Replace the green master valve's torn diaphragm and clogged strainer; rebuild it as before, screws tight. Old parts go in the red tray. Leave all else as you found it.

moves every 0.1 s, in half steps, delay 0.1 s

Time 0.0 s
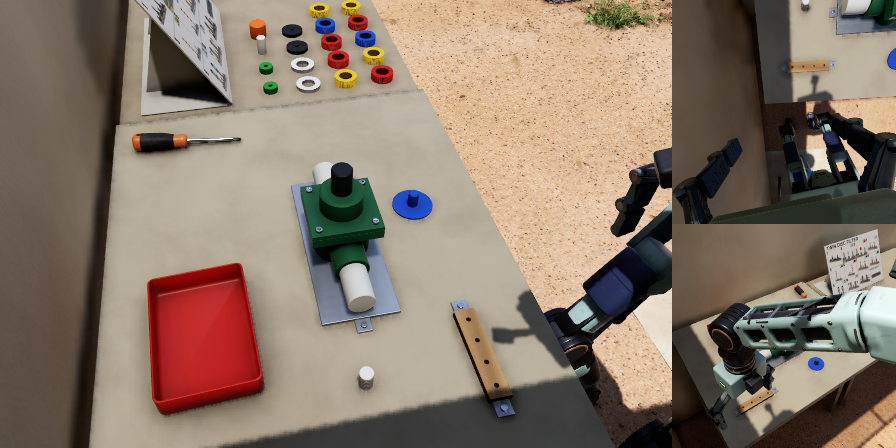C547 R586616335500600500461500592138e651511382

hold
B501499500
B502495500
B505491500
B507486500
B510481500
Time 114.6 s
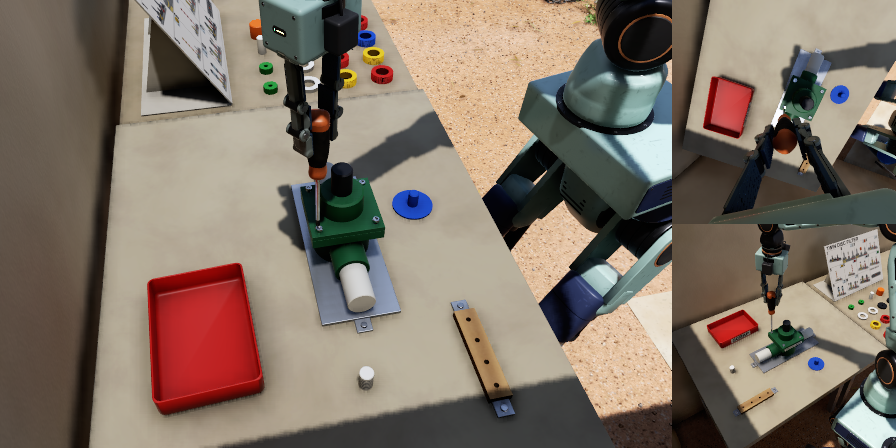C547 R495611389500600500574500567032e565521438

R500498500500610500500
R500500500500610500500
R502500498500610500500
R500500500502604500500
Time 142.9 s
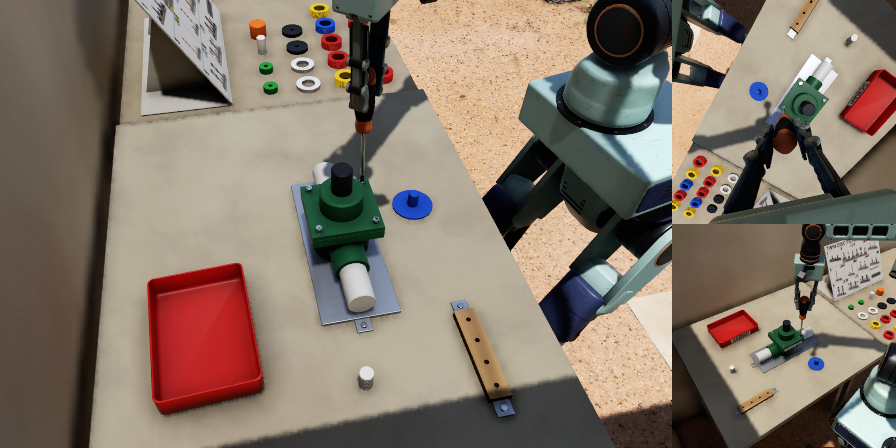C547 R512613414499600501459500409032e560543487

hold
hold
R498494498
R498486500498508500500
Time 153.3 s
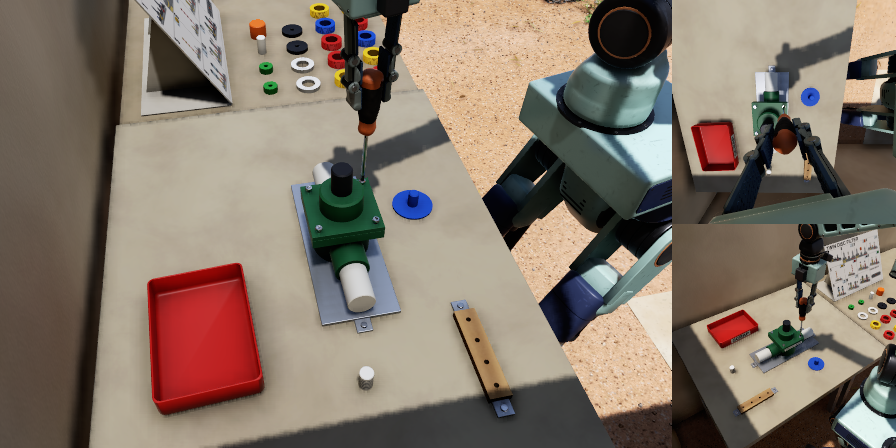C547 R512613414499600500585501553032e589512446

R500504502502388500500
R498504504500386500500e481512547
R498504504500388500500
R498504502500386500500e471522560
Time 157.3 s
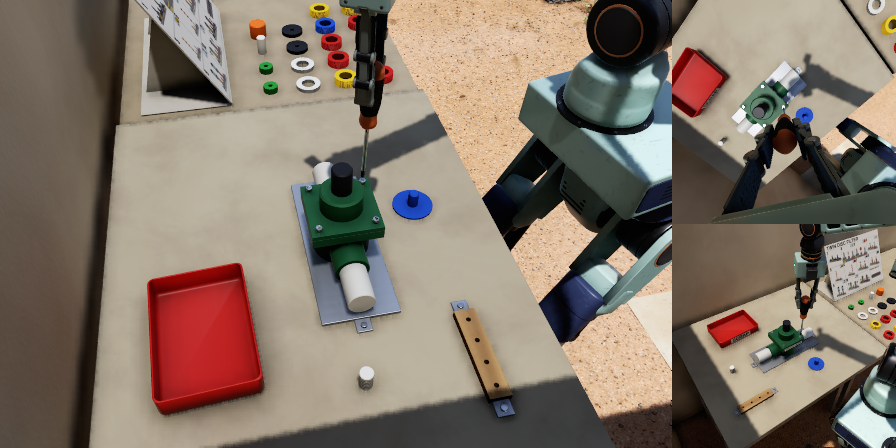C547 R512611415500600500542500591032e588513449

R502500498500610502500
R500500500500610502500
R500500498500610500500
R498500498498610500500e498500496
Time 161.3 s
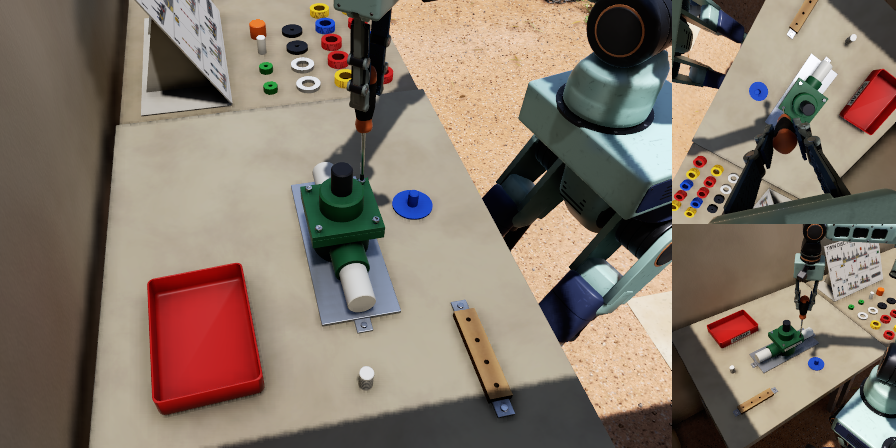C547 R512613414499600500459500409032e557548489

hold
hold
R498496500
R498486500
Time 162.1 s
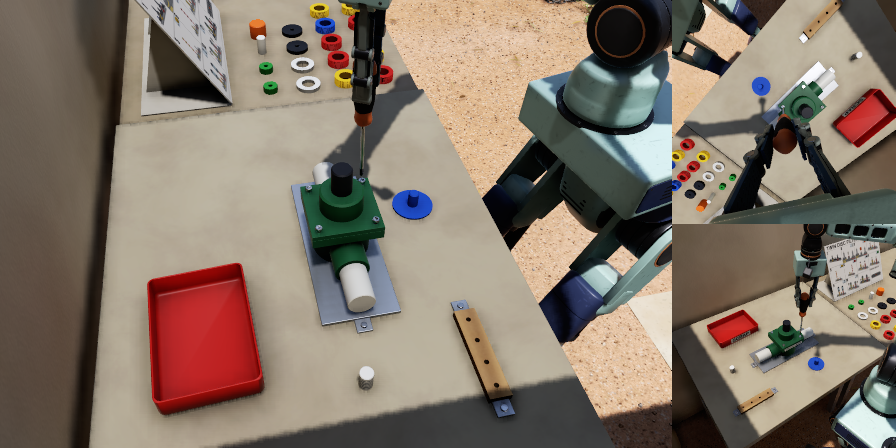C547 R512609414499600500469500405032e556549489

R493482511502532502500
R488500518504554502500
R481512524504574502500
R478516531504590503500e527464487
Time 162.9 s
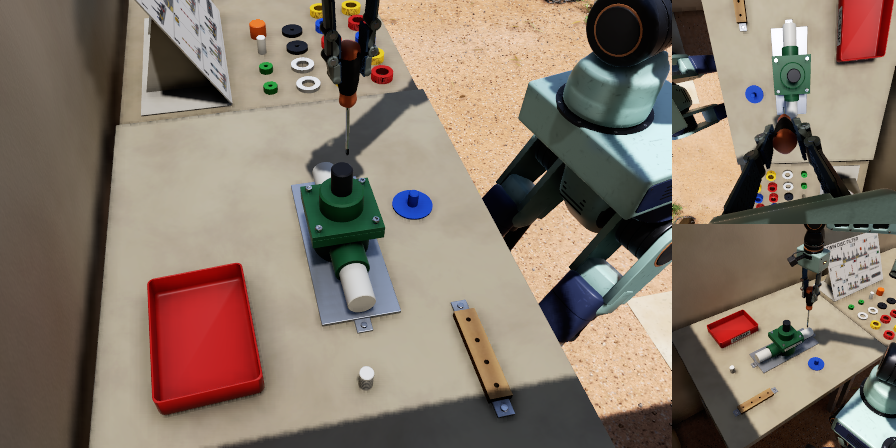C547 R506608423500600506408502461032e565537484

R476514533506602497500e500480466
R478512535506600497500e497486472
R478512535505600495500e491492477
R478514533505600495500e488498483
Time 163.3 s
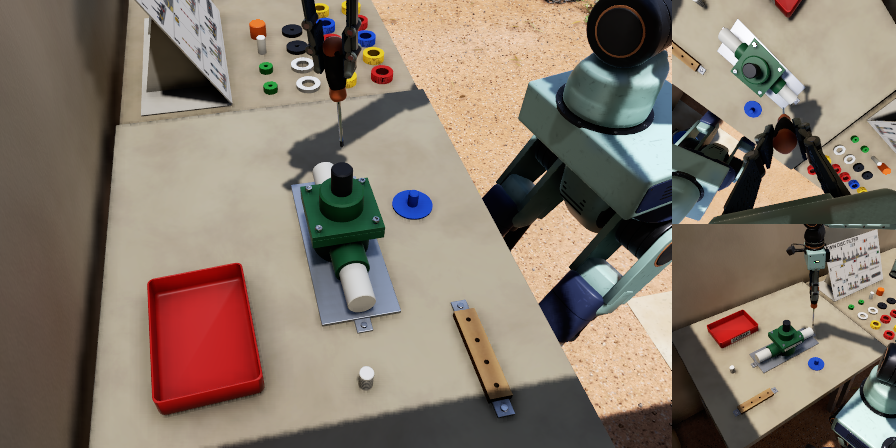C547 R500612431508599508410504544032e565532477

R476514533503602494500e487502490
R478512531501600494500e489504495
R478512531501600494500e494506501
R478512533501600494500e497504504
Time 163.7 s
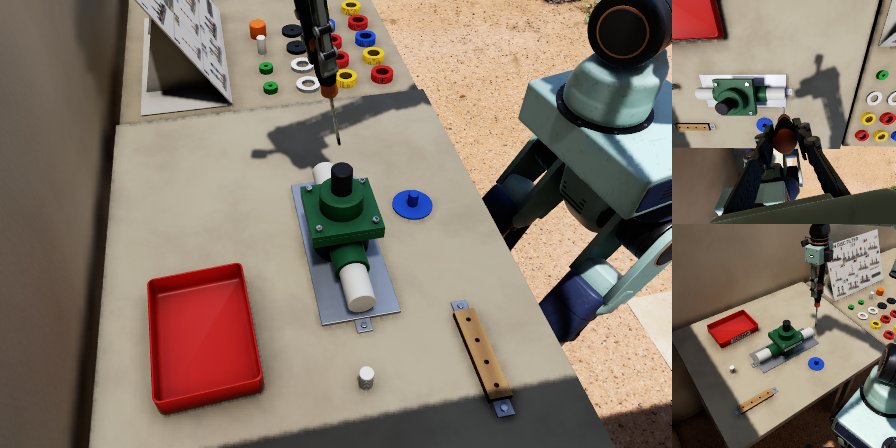C547 R495615438517598500465506594032e562532474

R476512531497600494500e503502508
R476514533495600495500e509500511
R476512533496600497500e515496510
R476512533496602497500
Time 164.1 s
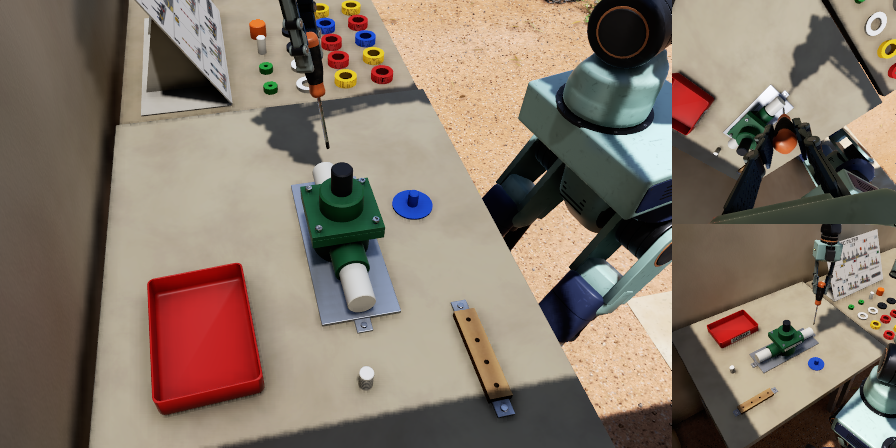C547 R490617445517597485539507592032e562533476

R476516531494600497500
R474522531492600499500
R474526533492602501500e532480500
R476528533492600501500e532478496
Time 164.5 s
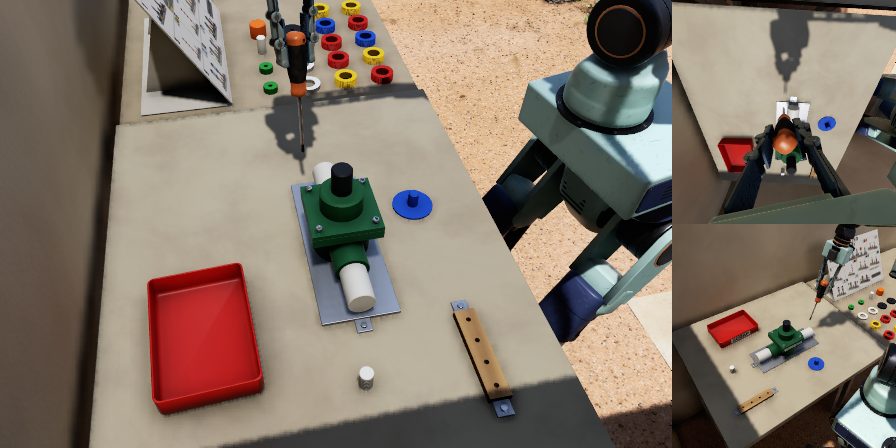C547 R485621452502596472592509539032e568530477

R476528533492600501500e526476485
R474528533494602503500e523474471
R474528533497600504500e517474462
R474530533497600506500
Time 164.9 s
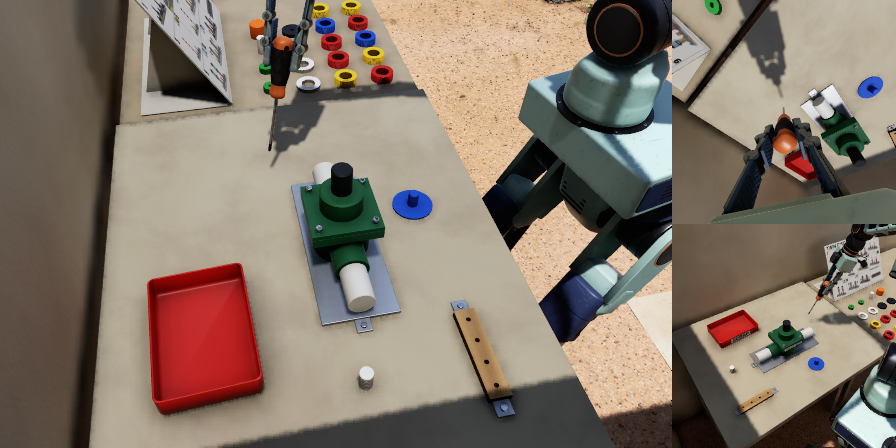C547 R479628460479594474593511464032e574526474

R476530533497598506500
R478526531497590506500
R483524524498572504500
R488524518498552502500
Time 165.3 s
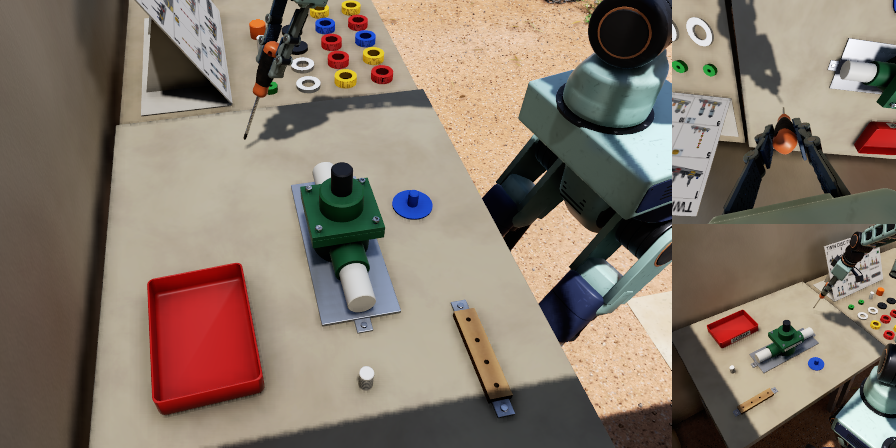C547 R474634468461592493545512411032e573521463

R493526509500528502500
R498528502500512500500
R500518500
hold
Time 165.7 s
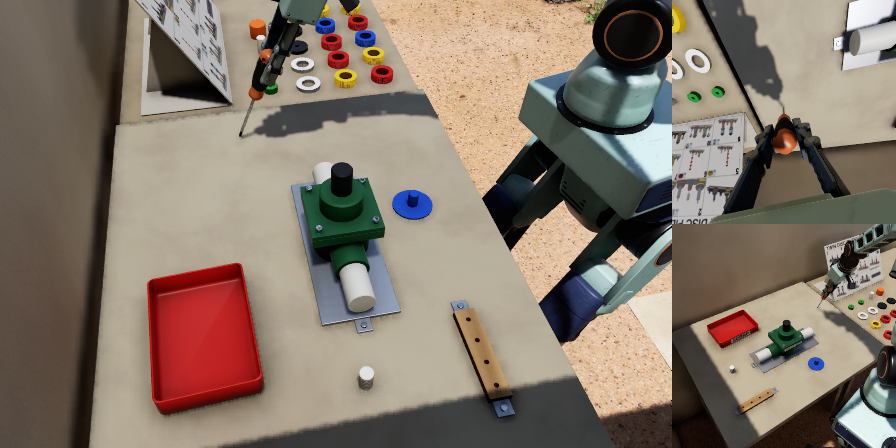C547 R472639470459591502521512403032e569522457

R500506500
hold
R498504498
R485500496
R469494492502500498500
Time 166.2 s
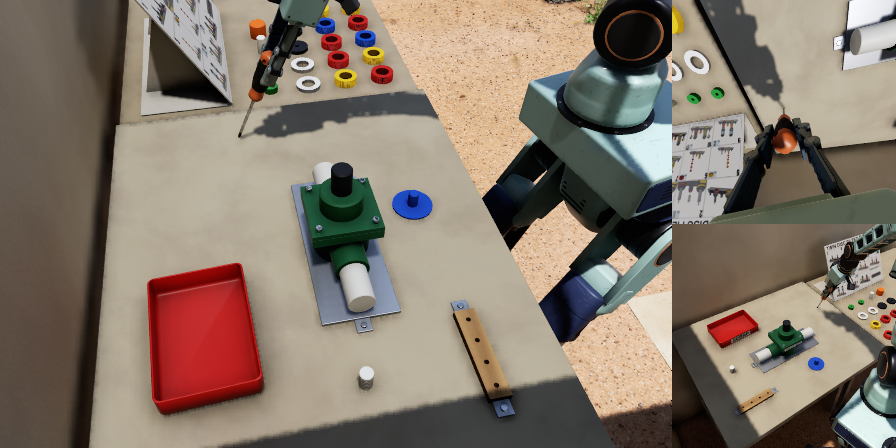C547 R472640470459591502520512403032e569522457

R458490489502500498500
R452490486
R446494486500500500500
R442498487500500498500
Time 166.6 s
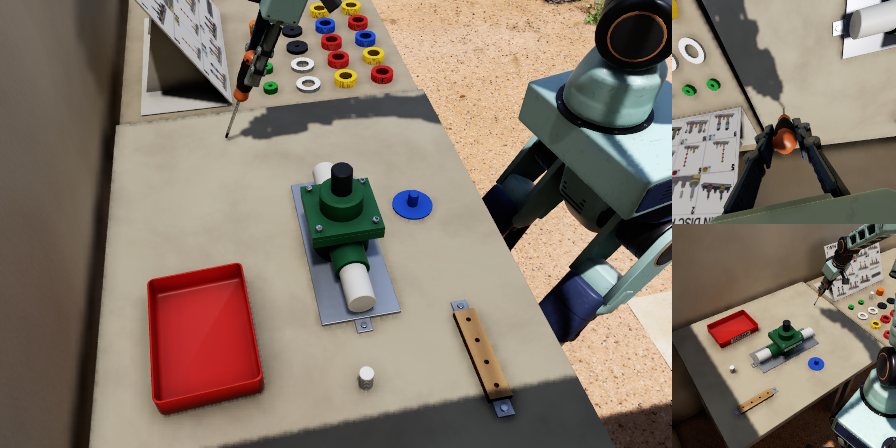C547 R464638468461592503520512403032e563524456

R436502488e449530482
R434508486502500500500
R432516484502500500500
R432524488502502500500
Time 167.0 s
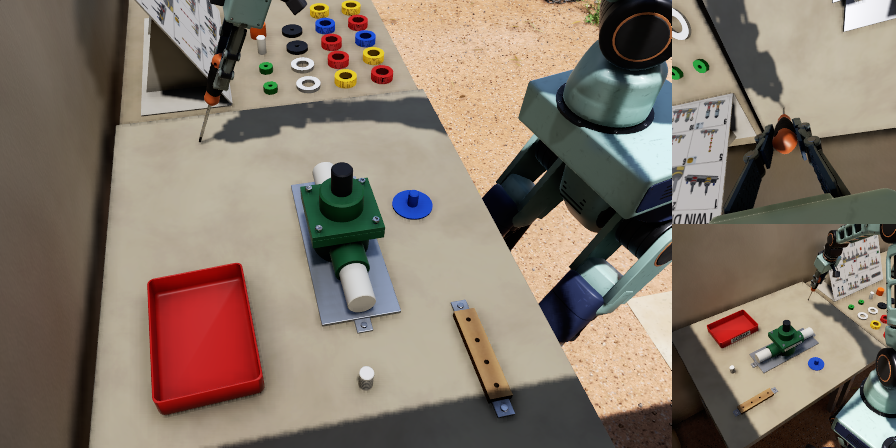C547 R451639465463593503521511403032e552531453

R434540490500500498500
R436556490500500496500
R440564491499500494500
R447556492
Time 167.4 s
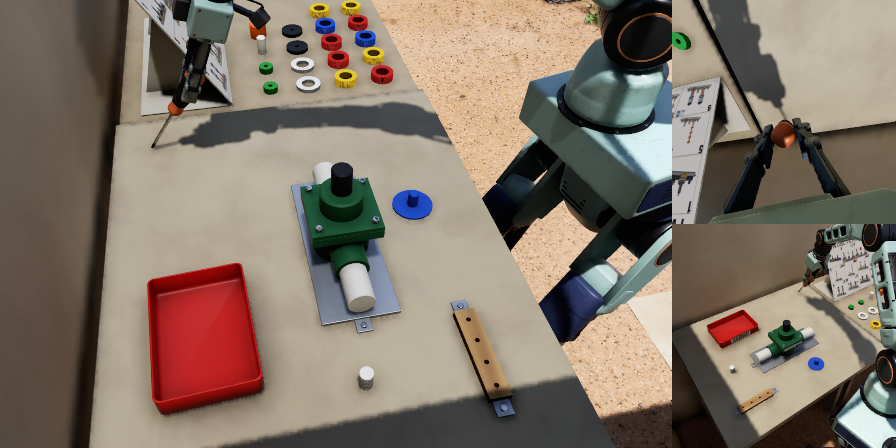C547 R436645463464593504520512403033e540543451

R453556498502500498500
R462558499
R468558500500502498500
R472556501500502500500
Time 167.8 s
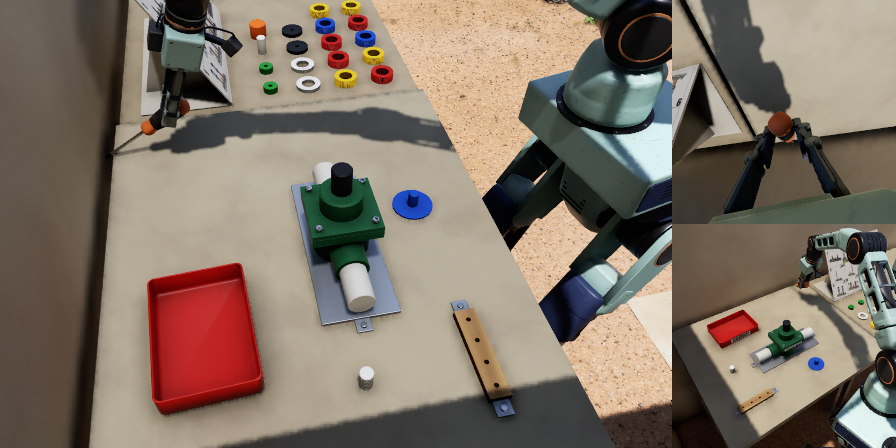C547 R426657463467594504521512403032e530558450

R464572500
R459576497500500504500
R459560493
R465542490
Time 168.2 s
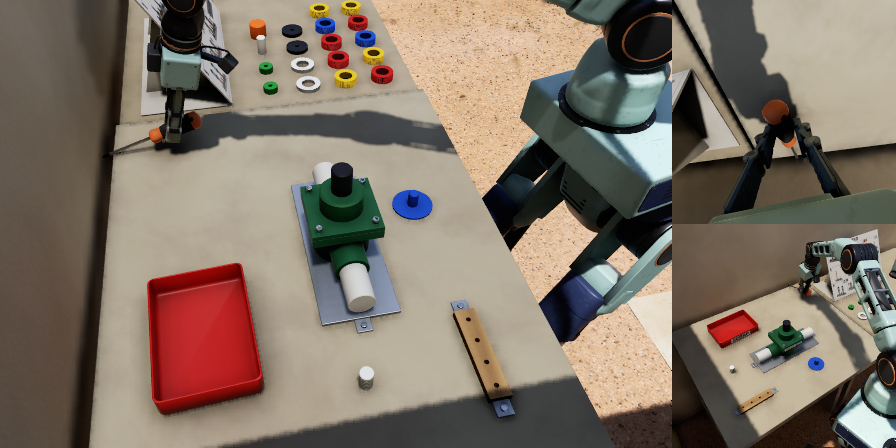C547 R425666465471596505520511403032e525569450

R471524491499500506490
hold
hold
hold
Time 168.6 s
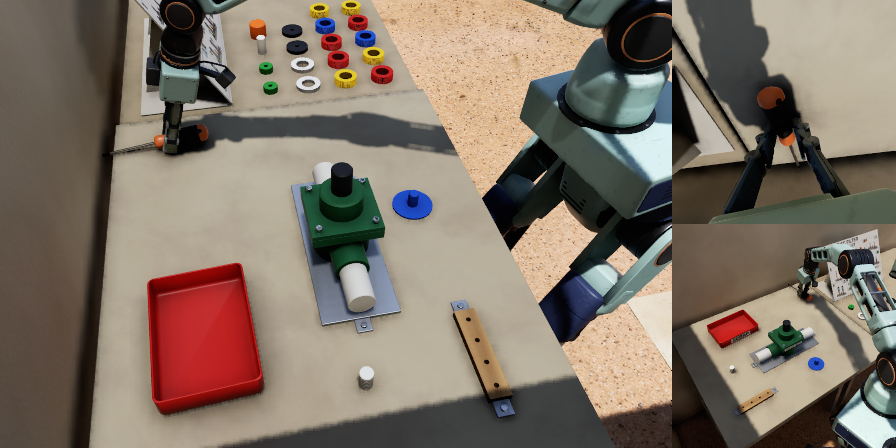C547 R423673465470595505520512403029e523573450

hold
R479508491498498504522
Re497512506
R481508490
hold
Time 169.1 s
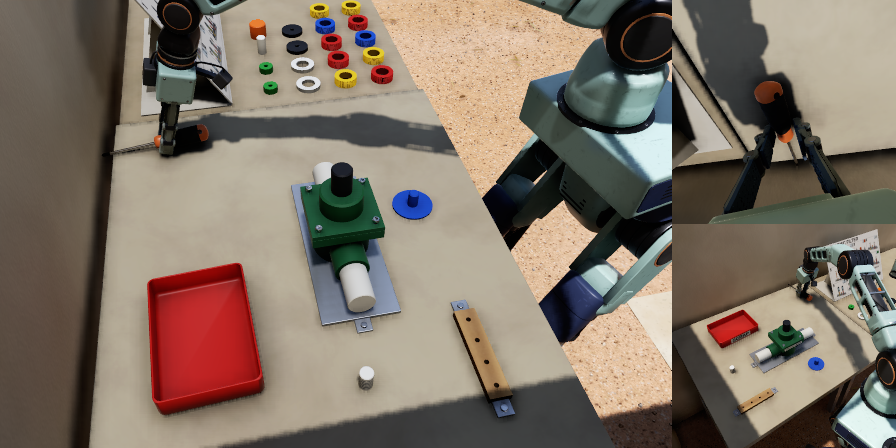C547 R420673463469595505521511403036e523574450

hold
hold
R500494502
R500480504
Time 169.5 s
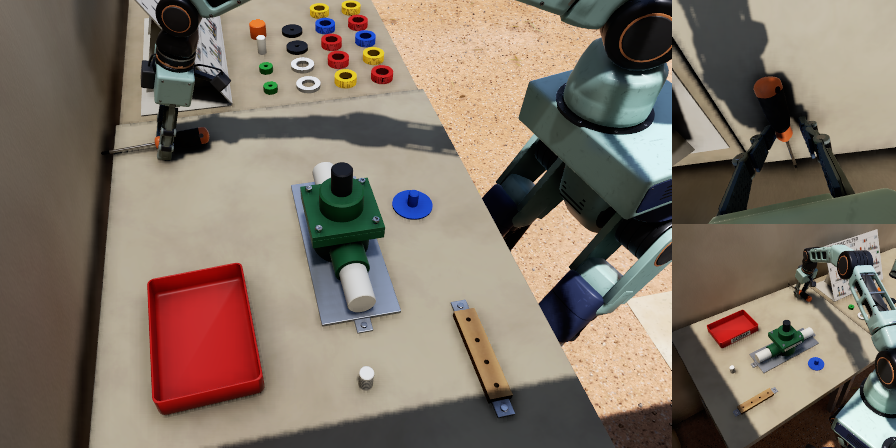C547 R420673463468595504521511403050e523574451

R500468502
R500464502
R500464500
R502462498500498498500
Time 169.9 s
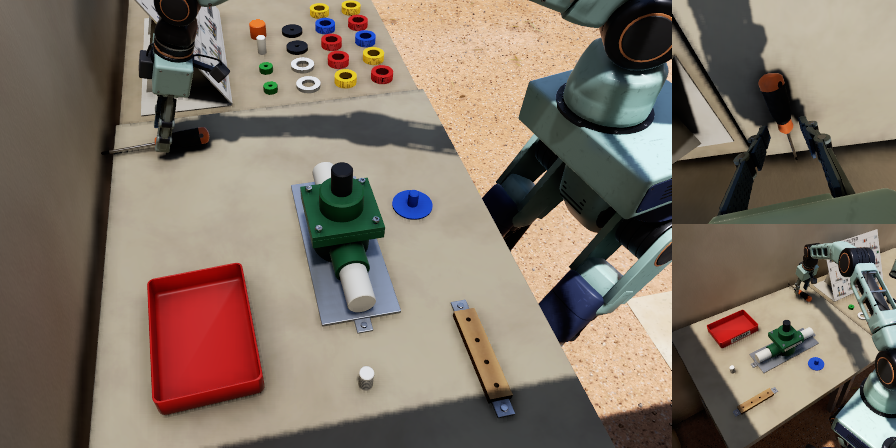C547 R420669464468595505520512403052e524571451

R511468495500488498469
R523482489500476498500
R540488481502458496500
R557486469501436494500
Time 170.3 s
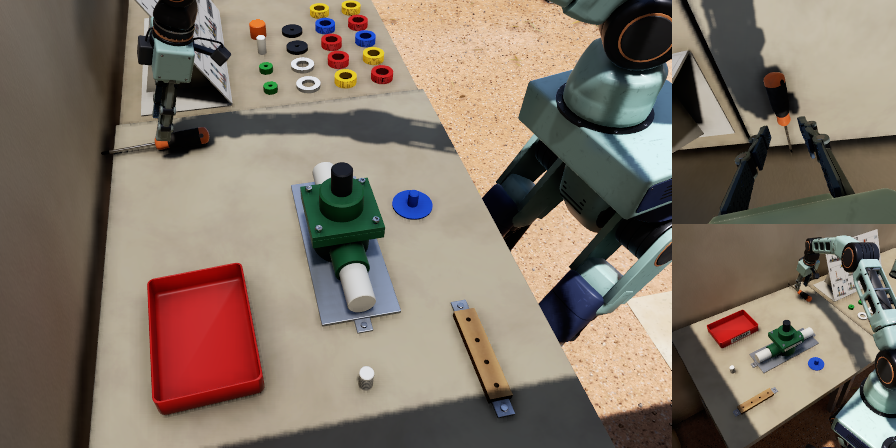C547 R423662462469595502529511405045e526565452

R570480461501420494500e536454550
R578476458501412492500e537462552
R581476456503408492500
R585476455505404493500
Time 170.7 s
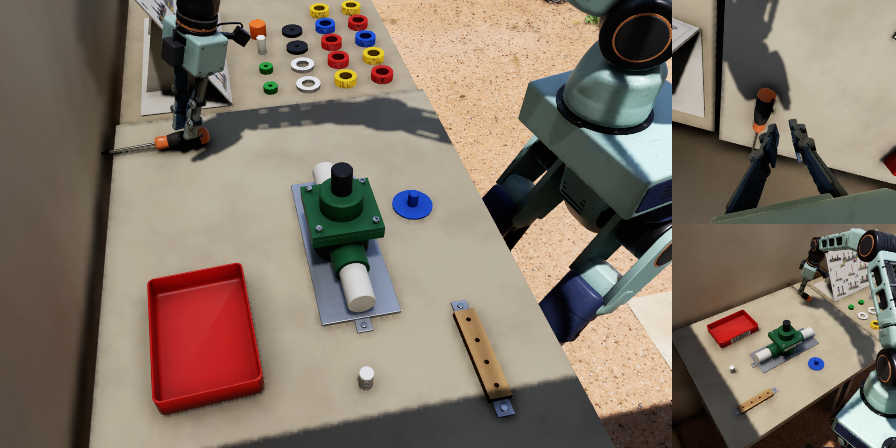C547 R437658454476596488575511435021e534555460

R587476457505404493500
R583476458507406493500
R583476458507406495500e524476511
R585476457507406495500e525474509
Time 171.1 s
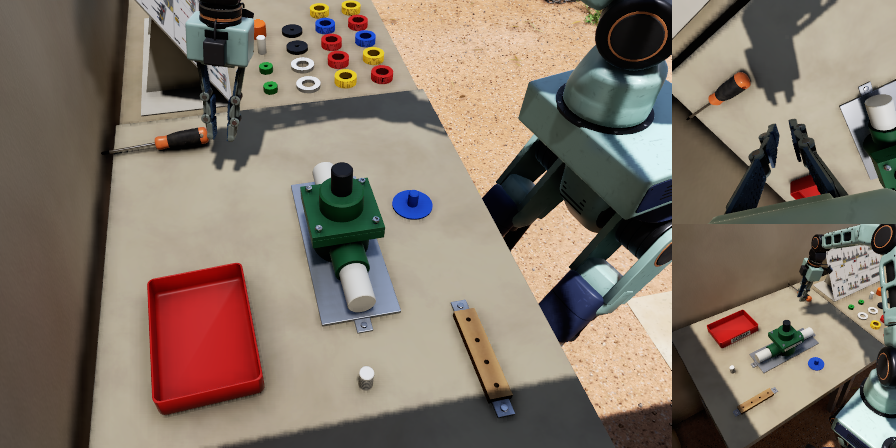C547 R455653445491598482600509500021e540548464

R586476459508406497500e527470503
R583476458508406501500e530466498
R582476458508408501500e532464496
R583476458506406501500e534464494
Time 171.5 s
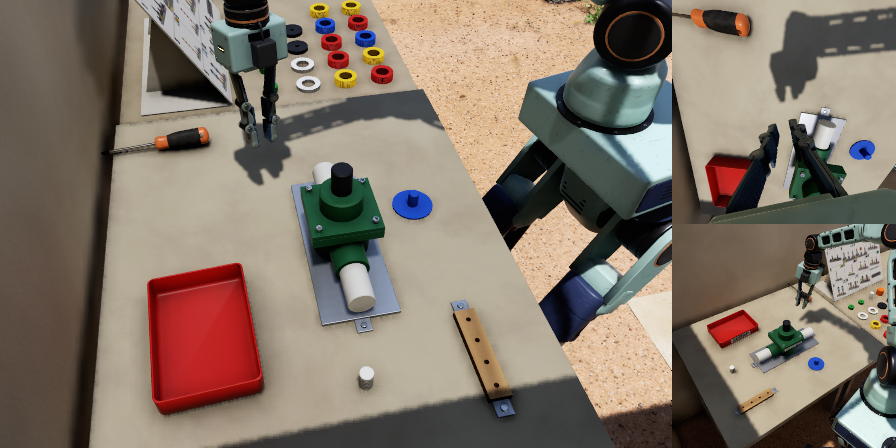C547 R473648435503599487576507565021e547540465

R582476458506406503500e537462493
R580476460507408505500e541464493
R578478460505412505500
R570484465502422504500
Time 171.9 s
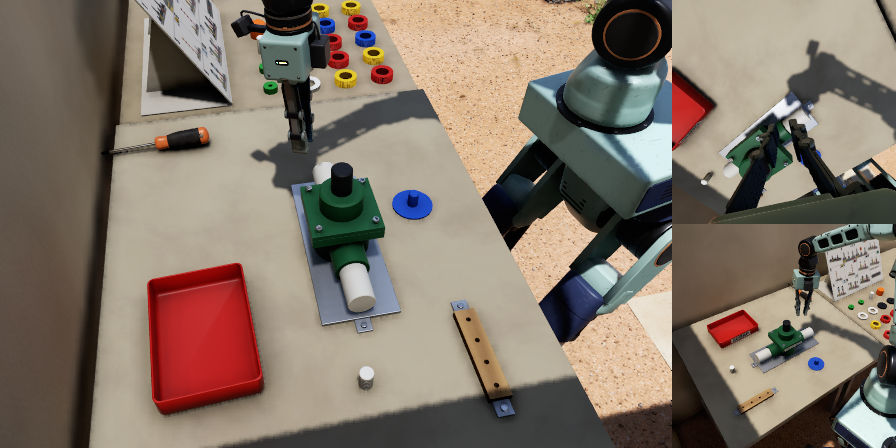C547 R491642426505600496516503599021e556532463

R563490468500426504500
R564494466500426504500e533480504
R561504468498432504500
R545518476498448504500
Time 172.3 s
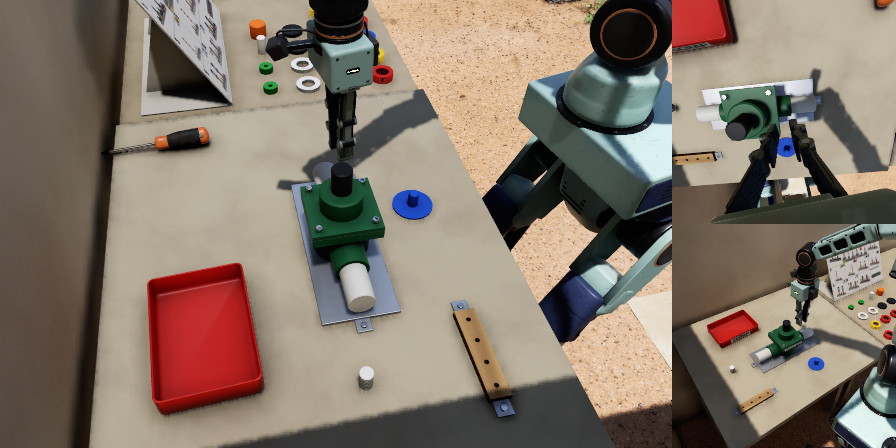C547 R505640418502600501459500591021e565525462

R528530484498466502500
R513540492500484500500
R504536498
hold
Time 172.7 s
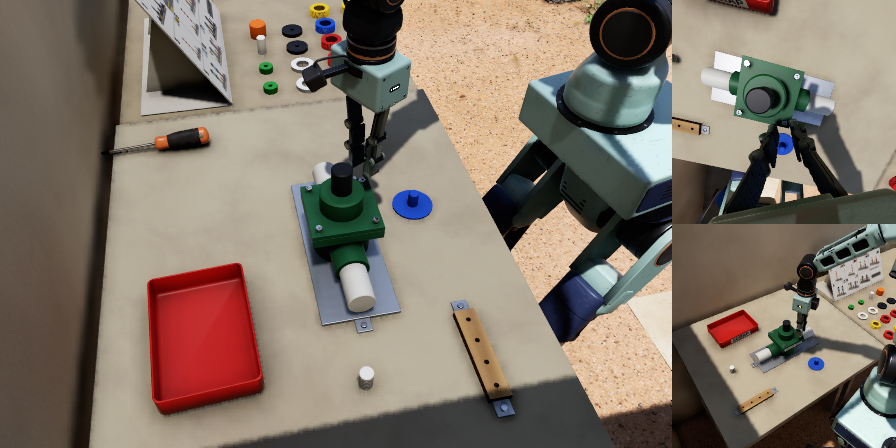C547 R512646414499600501435499576021e565525463

R500502500
hold
hold
R498508502498500500500
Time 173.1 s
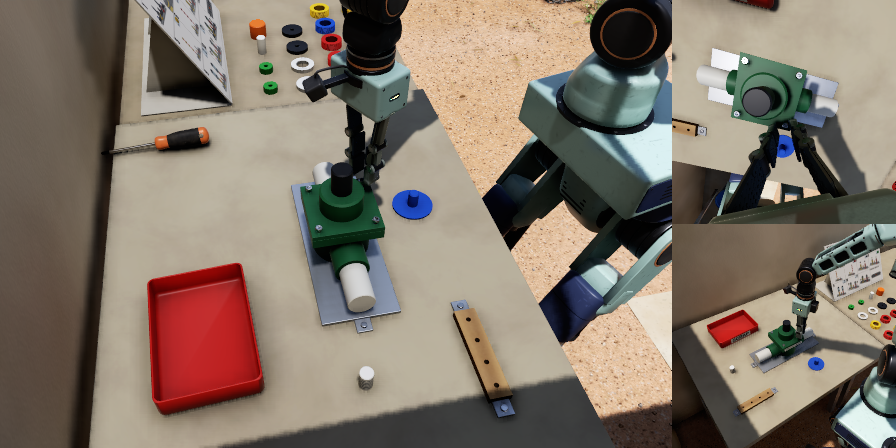C547 R512648414500600501435499576021e563526463

R496516502
R496518502
R500516502500500498500
hold
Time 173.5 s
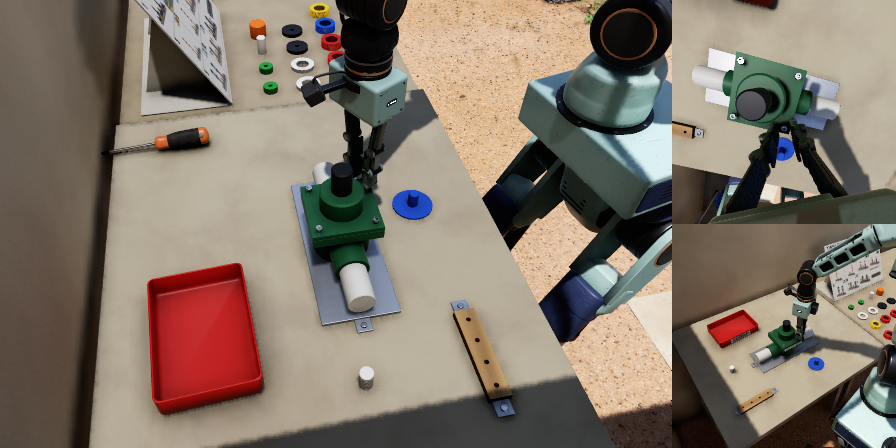C547 R512651415500600500435500576021e562527463

R500502500
R498500500500500500479
hold
R500500500
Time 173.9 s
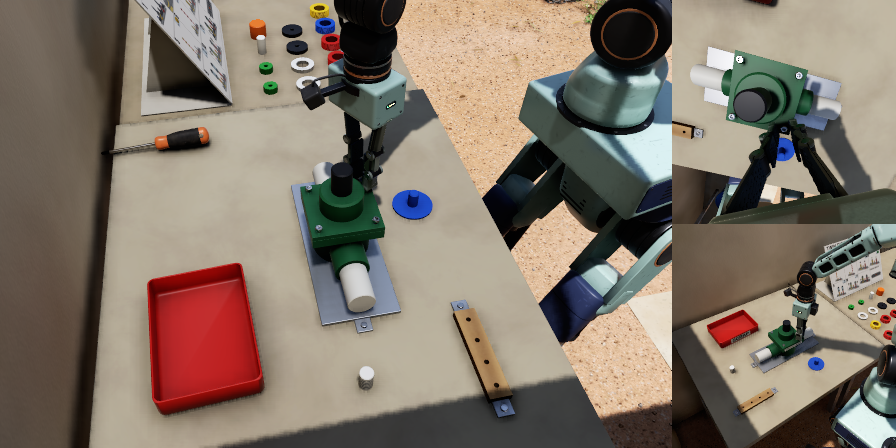C547 R512652415500600499435501576017e561528464

hold
hold
hold
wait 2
R500484500e509496507
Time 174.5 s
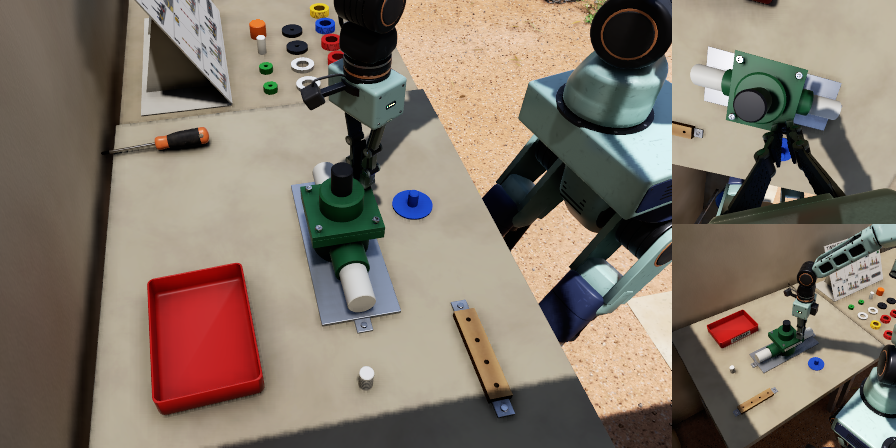C547 R512652415500600499435501576009e561528463

R500466498
R505460491
R513468476
R530486448
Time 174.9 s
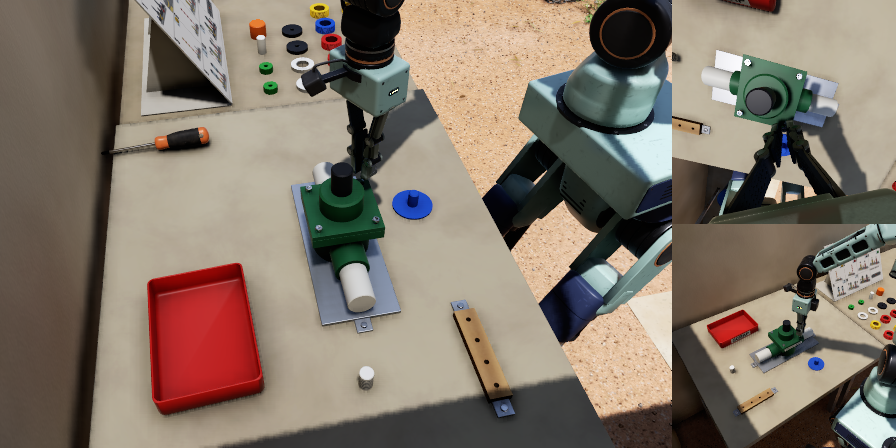C547 R513645413500600499435501576009e564526464

R545502422
R551514409e482498452
R555520405e474504451
R555526403e469508443
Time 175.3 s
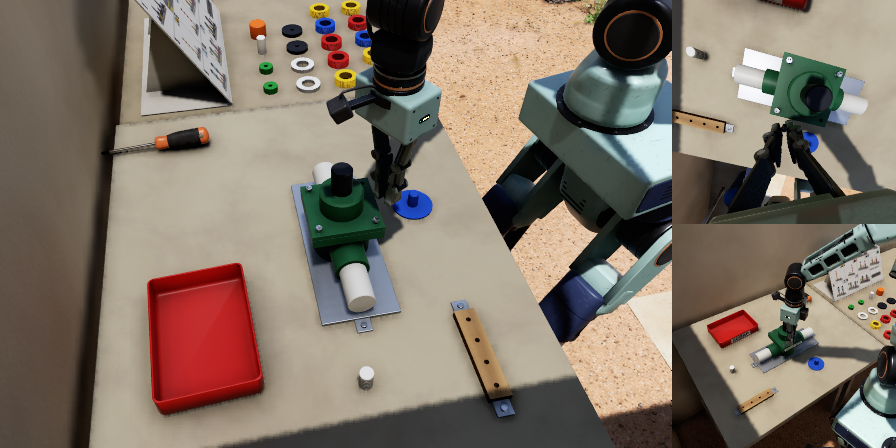C547 R520645399500600500435500576009e563524455

R555528405e470510437
R555530407e470514435
R555530407e469518429
R553530407e473522425
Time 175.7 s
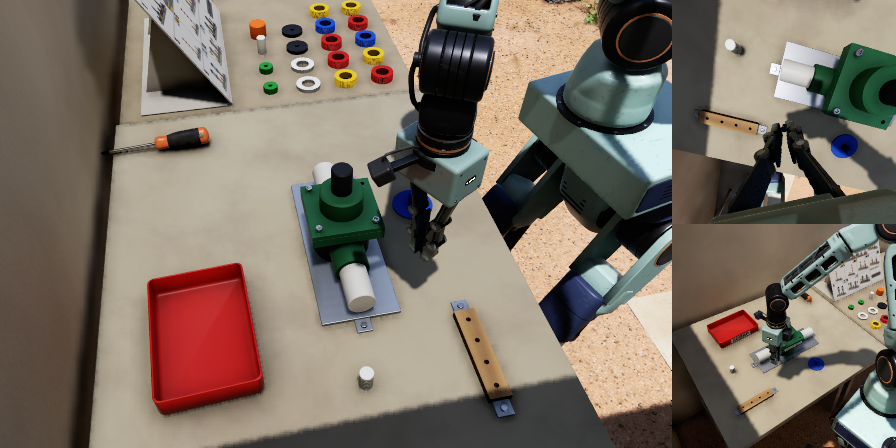C547 R533652375500600500435500576009e556526441

R553528407e476524422
R553528407e480528420
R553530405e484530415
R553530407e490534415
